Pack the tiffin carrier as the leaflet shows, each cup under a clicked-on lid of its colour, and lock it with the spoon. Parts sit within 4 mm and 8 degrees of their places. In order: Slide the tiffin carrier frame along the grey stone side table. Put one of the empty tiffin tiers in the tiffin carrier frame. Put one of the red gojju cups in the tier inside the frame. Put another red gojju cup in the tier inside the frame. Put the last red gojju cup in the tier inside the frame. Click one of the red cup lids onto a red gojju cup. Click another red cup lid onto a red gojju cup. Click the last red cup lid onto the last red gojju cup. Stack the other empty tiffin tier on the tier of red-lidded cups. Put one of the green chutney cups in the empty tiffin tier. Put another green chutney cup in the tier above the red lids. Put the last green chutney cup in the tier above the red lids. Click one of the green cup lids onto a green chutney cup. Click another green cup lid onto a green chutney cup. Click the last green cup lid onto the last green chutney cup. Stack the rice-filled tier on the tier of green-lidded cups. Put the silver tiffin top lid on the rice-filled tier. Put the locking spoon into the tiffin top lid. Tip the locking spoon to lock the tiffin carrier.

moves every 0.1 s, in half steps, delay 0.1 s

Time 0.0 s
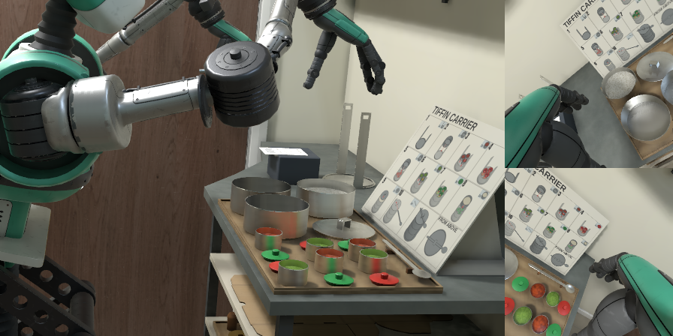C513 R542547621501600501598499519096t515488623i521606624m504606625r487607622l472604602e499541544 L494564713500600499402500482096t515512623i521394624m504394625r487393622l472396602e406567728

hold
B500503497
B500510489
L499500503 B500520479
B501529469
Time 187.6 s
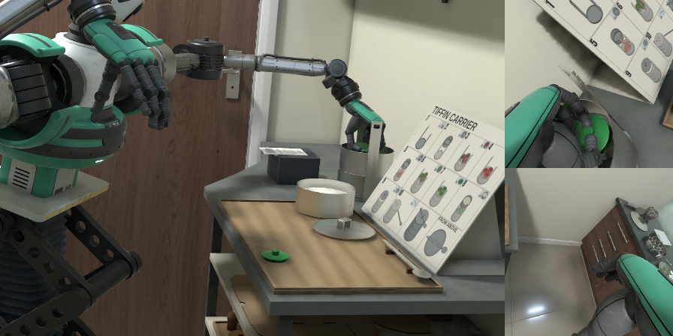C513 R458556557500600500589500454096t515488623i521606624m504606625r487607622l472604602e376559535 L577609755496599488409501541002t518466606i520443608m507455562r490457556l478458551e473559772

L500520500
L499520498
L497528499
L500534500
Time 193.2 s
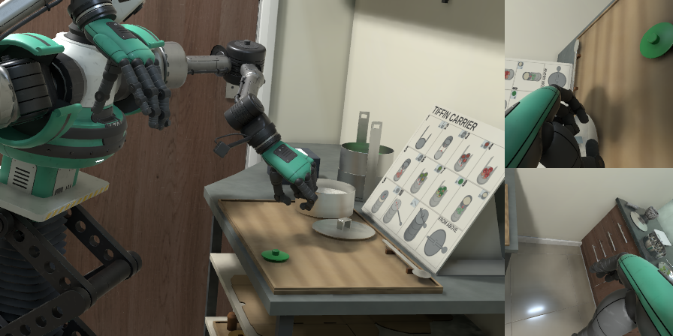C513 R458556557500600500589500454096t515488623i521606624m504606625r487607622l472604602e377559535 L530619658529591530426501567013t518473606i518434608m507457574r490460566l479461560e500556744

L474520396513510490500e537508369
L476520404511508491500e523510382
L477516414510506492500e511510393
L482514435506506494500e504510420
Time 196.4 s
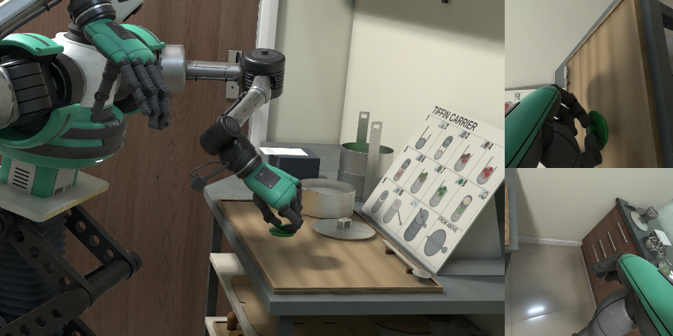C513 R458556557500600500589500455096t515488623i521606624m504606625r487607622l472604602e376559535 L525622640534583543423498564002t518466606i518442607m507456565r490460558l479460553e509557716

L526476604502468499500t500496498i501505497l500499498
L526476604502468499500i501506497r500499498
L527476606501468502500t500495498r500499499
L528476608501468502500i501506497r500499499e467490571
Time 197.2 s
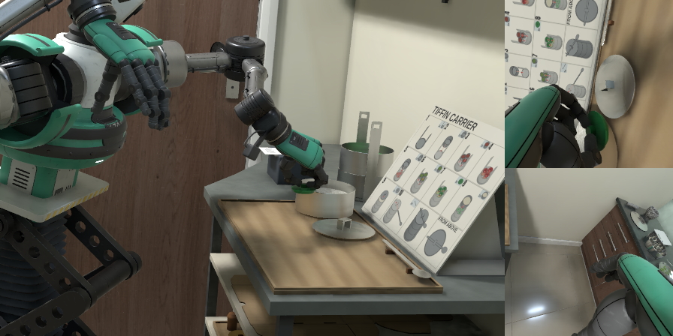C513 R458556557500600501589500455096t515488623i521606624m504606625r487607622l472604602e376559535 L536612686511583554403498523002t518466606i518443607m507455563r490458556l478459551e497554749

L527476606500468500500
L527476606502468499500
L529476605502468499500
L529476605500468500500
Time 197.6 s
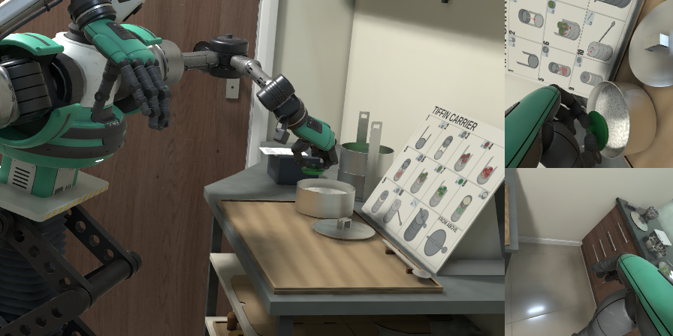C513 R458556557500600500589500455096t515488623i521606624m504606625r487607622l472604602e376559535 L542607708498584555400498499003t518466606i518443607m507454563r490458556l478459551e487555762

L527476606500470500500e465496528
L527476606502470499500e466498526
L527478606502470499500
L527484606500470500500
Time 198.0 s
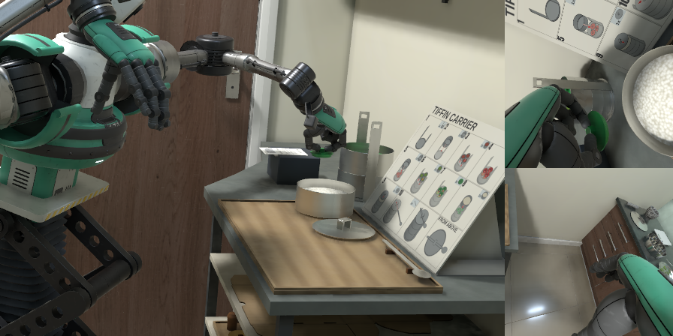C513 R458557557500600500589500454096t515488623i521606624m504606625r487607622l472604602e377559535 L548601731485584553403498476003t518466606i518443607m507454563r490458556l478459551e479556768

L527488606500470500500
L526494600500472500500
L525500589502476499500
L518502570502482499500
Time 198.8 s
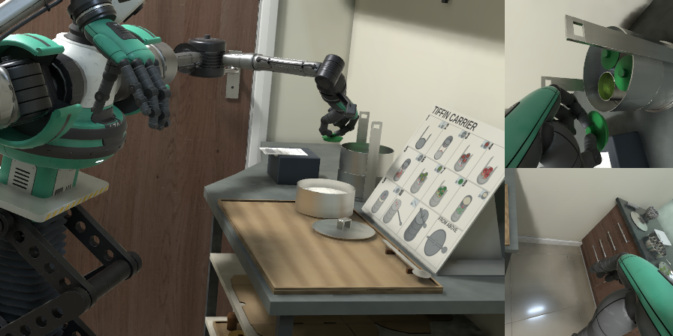C513 R458556557500600500589500454096t515488623i521606624m504606625r487607622l472604602e377559535 L556600765469584545416497446003t518466606i518443607m507454563r490458556l478459551e475558771

L500500500t500498499m500501502r500500502
Lm500501503l501500502
hold
hold
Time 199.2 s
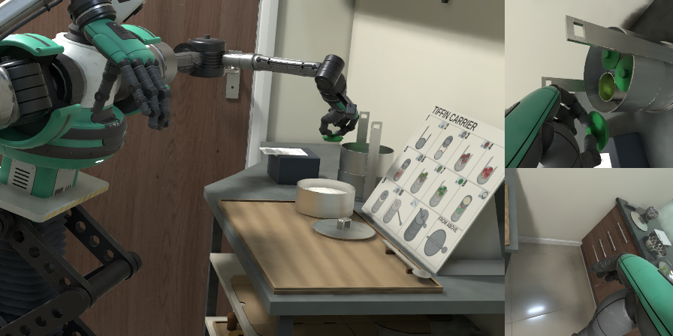C513 R458556557500600500589500454096t515488623i521606624m504606625r487607622l472604602e377559535 L556600765469583546416498447003t517467607i519443608m507456564r490458558l478459552e475558771

L498500501
hold
L500500500
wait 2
L521498504499500503500
L542496509500500504500
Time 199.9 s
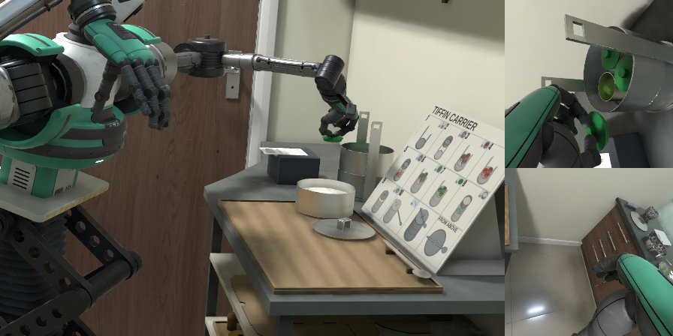C513 R458556557500600500589500455096t515488623i521606624m504606625r487607622l472604602e377559535 L557600766469583546416498447002t517467607i519443607m507456566r490458558l479459553e475558771

L552496510500500504500e537482472
L552498510500500504500t501497498
L548498512t501496498i501505497m500500499l500500499
L544502512t501495498i501506497m500500498r500500499
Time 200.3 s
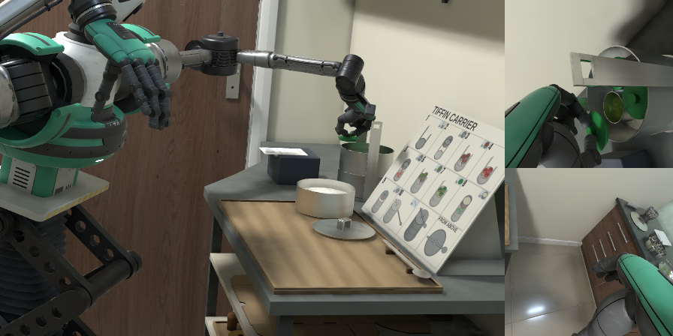C513 R458556557500600500589500455096t515488623i521606624m504606625r487607622l472604602e376559535 L568599768465582546416494446002t517467607i519443607m507456566r490458558l479459553e483555765

L536510512r500500498
L525522509t500494497i501507496m500499498l500500499
L510530506t500493497r499499499
L499530503t500496498i501505497
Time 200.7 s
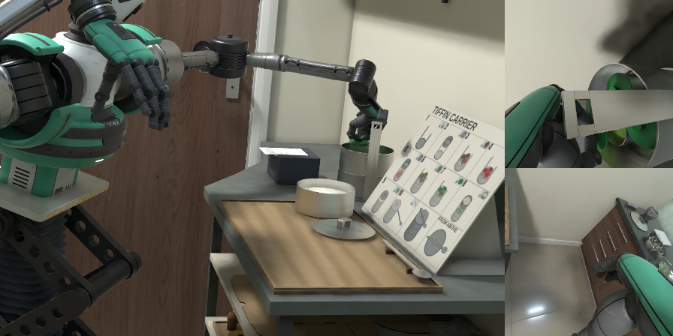C513 R458556557500600500589500455096t515488623i521606624m504606625r487607622l472604602e376559535 L574603770465582546416494446003t517467607i519443607m507455563r490458557l478459552e488555760

L497518502t501498499i501503498m500500501
Lm500501502r500500501l500500501
Lt500498499r500501501
Lm500501502r500501502
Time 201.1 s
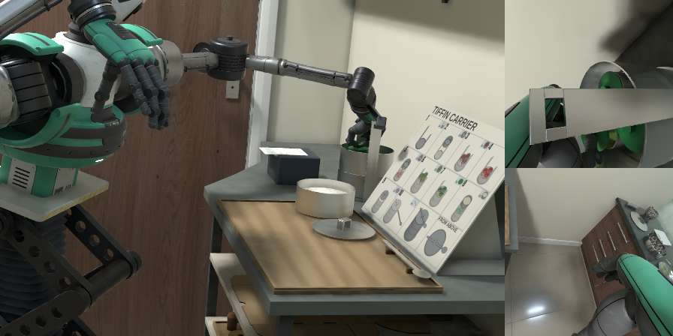C513 R458556557500600500589500454096t515488623i521606624m504606625r487607622l472604602e376559535 L574606770466582546416495446003t518467607i519443607m507455564r490457557l478459552e488556761

L500500500
L500506500
L498514501
L498518501
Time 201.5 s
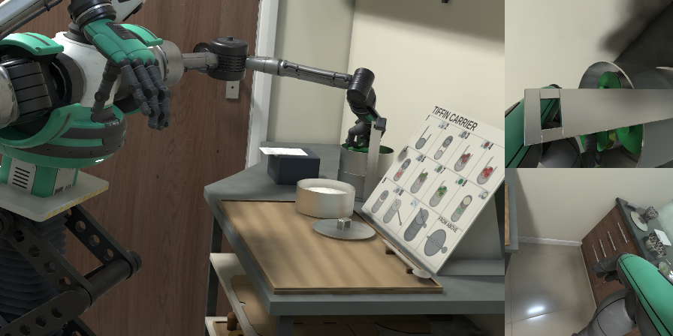C513 R458556557500600500589500454096t515488623i521606624m504606625r487607622l472604602e376559535 L574607770466582546416495446003t517467607i519443607m507456566r490458558l478459552e488556761

L498518501
L498518501
L497520504
L496526505t501497499
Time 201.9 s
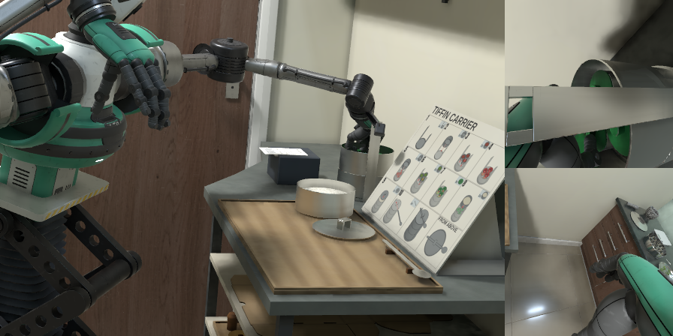C513 R458556557500600500589500455096t515488623i521606624m504606625r487607622l472604602e376559535 L574610771466582546416495446002t517467607i519442606m507456566r490458558l478459552e488557761

L497532506t501496499i500505499m500499499r500500499l501500500
L497530506t501495498m500499498r500499498l501500499
L497528506t502494498i501506500
L500514504i501507499m500500498
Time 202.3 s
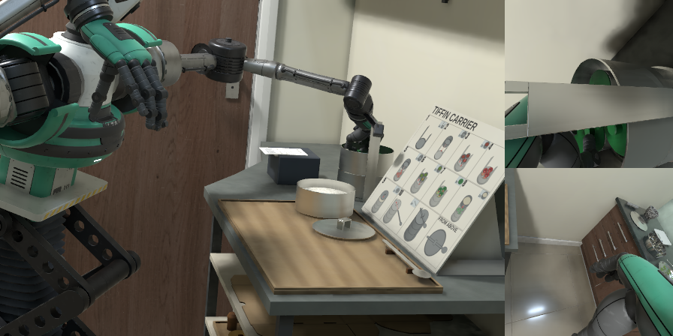C513 R458557557500600501589500454096t515488623i521606624m504606625r487607622l472604602e376559535 L574611770468583546416497446002t516466606i519442606m507455564r490457557l478459552e488558761

L501500502t502493497
L501488502r500500499
L498480501
L497480499t501494497i501506497
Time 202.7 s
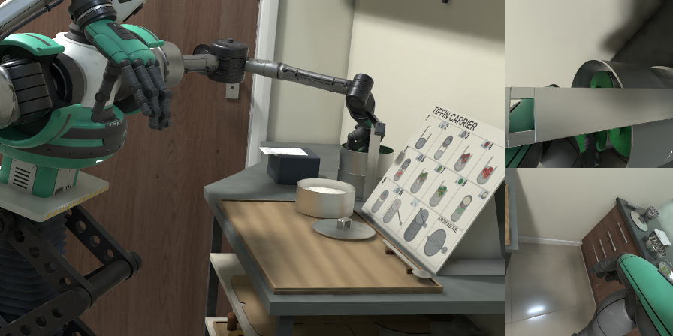C513 R459557557500600500589500454096t515488623i521606624m504606625r487607622l472604602e376559535 L574609771466582546416495446002t517466606i518443608m507455563r490457557l478459551e488558761

L499490498t500497499i501504498
Lt500498499i501503498m500500501r500500501
Lm500500502l500500501
hold
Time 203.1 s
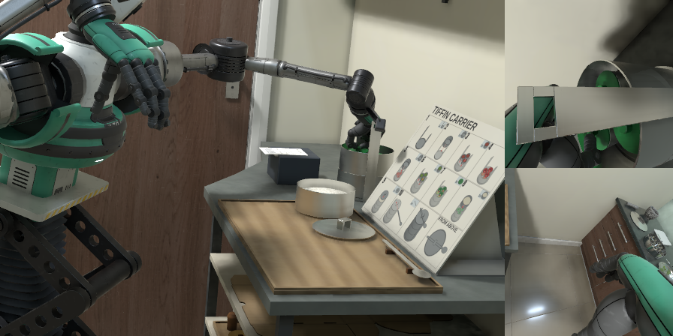C513 R458556557500600500589500454096t515488623i521606624m504606625r487607622l472604602e376559535 L574607770466582546416495446002t517466606i519443608m507455563r490457557l478459551e488557761

Lm500500502r500501501l500500501
hold
L498502501
L497508502
L497510502
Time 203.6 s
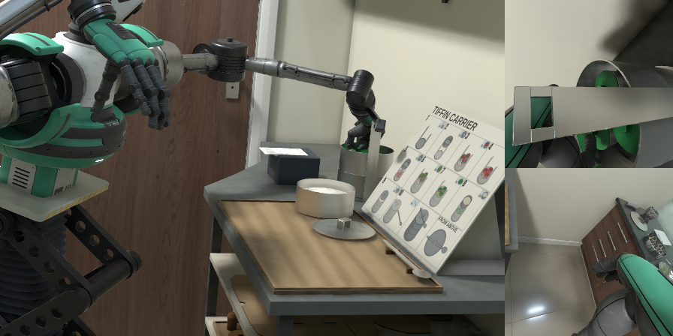C513 R458556557500600500589500454096t515488623i521606624m504606625r487607622l472604602e376559535 L574608771466582546416495446002t517466606i519443607m507455566r490458558l478459552e488557761

L498508501l501501501
Lt500499500i500502499l500500501
L500500500t500501500i500500501l500499500
L500498500t501502500i500499500l500499499
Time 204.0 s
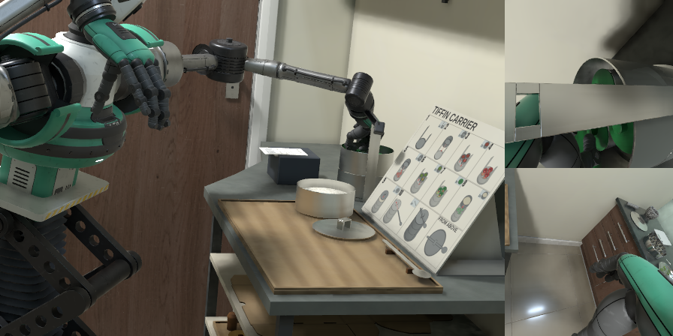C513 R458556557500600500589500454096t515488623i521606624m504606625r487607622l472604602e376559535 L573609771466582546416495446002t517466606i519442607m507455566r490458558l478459553e487558761

Lt501502500i500498500
Lt501503500i500497499
Lt500505501i499494500m500501502r500500502l500501501
Lt500503500m500501505r500500503
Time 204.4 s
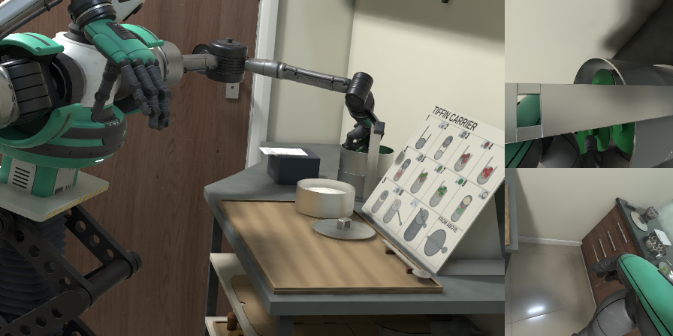C513 R458556557500600500589500454096t515488623i521606624m504606625r487607622l472604602e376559535 L573609771466582546416495446006t518469606i519440607m507455566r490458558l478458552e487557761

Lt500500501i499498500m500500506r500500504l501502503
L500482500t499502500i499497500m500500505r500500504l500501503e500490500
L500460500m500500504e498484501
Re497496502 L486450496t500502500m500500502r500500502l500500502e491486509
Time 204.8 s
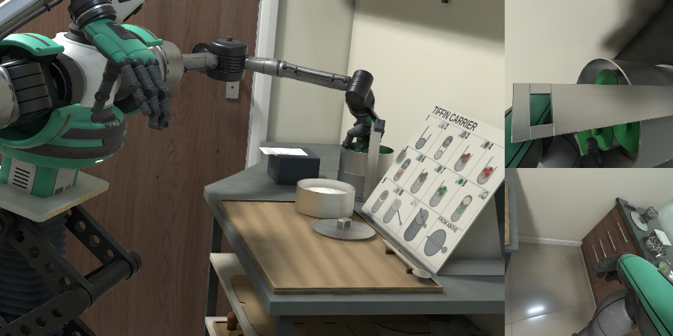C513 R458556557500600500589500454096t515488623i521606624m504606625r487607622l472604602e376559535 L573607771466582546416495446011t517472606i517435608m507456572r490459563l478460556e487557761

L467454491r500500502
L447466484m500500501l501500502
L433482478r500501501
L436490481r500501501l500500502
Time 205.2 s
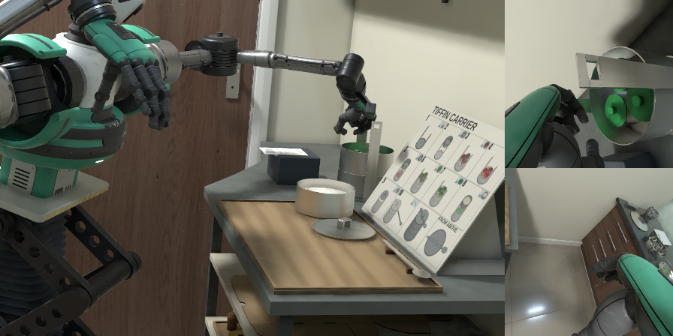C513 R458556557500600500589500455096t515488623i521606624m504606625r487607622l472604602e376559535 L565598768466582546416495447013t517473607i517433608m507456574r490459565l478460558e483555766

L453494485l500500501
L472498491
Ll501501501
hold
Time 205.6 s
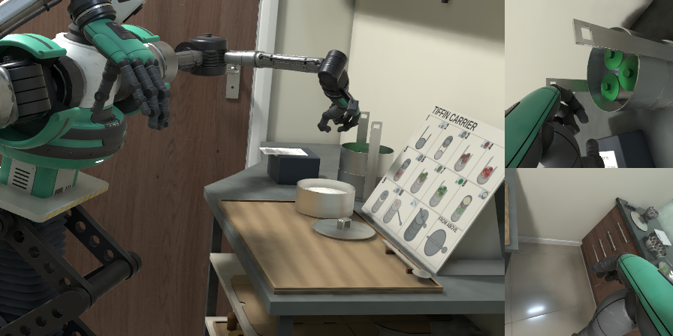C513 R458556557500600500589500455096t515488623i521606624m504606625r487607622l472604602e376559536 L556597765466582546416495447013t517473607i517433608m507456574r490460566l478460559e476556771

hold
Li500499501
Lt500504506i499494508m499500507r500501502
Lt500515515i500481516m498494525r499501519l501502508
Lt500528517i501469515m498469545r498487543l500496531
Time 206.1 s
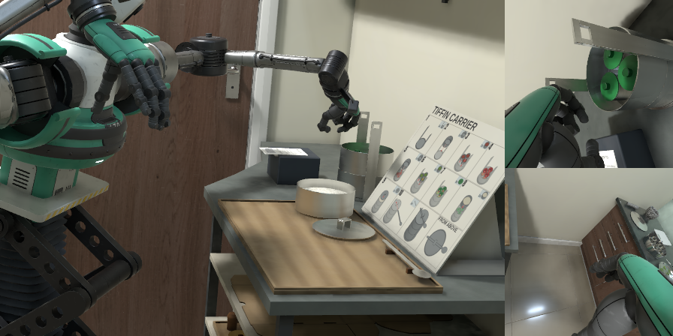C513 R458556557500600500589500455096t515488623i521606624m504606625r487607622l472604602e376559536 L556597765466582546416495446015t518474608i517431610m506457576r490460566l479461560e476556770

Lt501532510i503470507m496446541r495449552l496469547
Lt499523503i504482501m497453524r496440536l493441536
Lt498511499i503493499m502468506r499449512l494445513
Lt497505499m502484500l497468496
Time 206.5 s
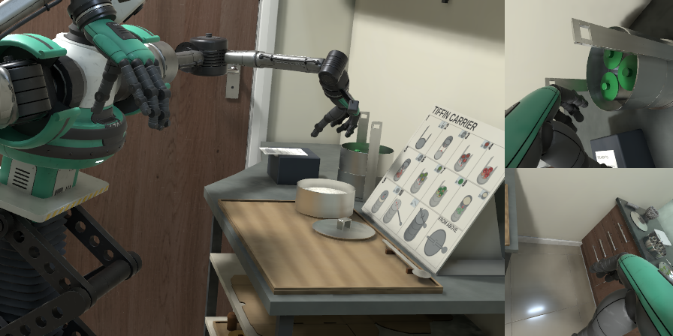C513 R458556557500600500589500455096t515488623i521606624m504606625r487607622l472604602e376559536 L556597765466582546416495446089t518507624i519396625m502410625r486419623l477433609e476556770

Lr502489498l499488495
Ll499493497
Ll498493496
hold
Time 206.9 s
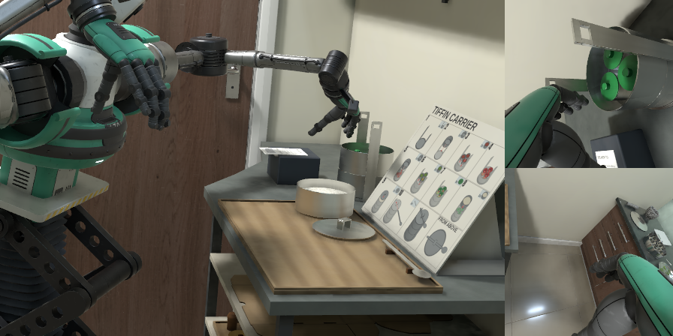C513 R458556557500600500589500454096t515488623i521606624m504606625r487607622l472604602e376559535 L556597765466582546416495446096t515512623i521395625m504394625r488394622l473400605e476556770

L500498500
Re499500498 Le500514500
hold
L498500501e500518500
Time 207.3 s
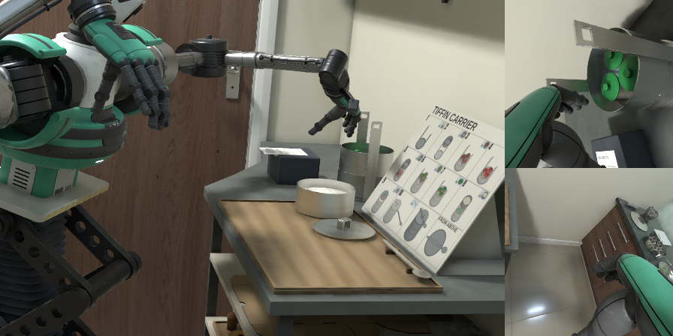C513 R458556557500600500589500454096t515488623i521606624m504606625r487607622l472604602e376559535 L556597765466582546416495446096t515512623i521395625m504394625r488393622l472399604e476558770

L500496500502500499500e499522498
Le502520499
Le500512500
Le502518499
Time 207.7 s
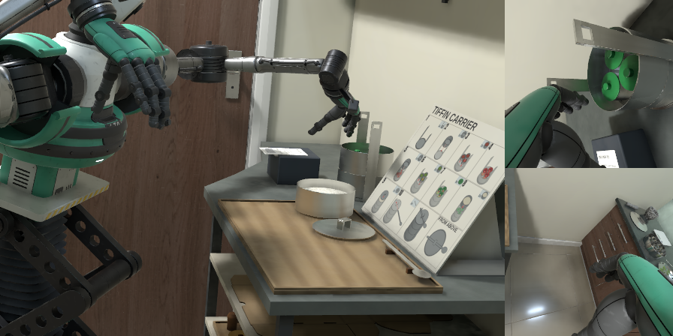C513 R458556557500600500589500455096t515488623i521606624m504606625r487607622l472604602e376558536 L556597765466582546416495446096t515512623i521395625m504394625r488393622l472399604e476561770

L501496502e501524497
Le501522497
Le501520497
Le503524496
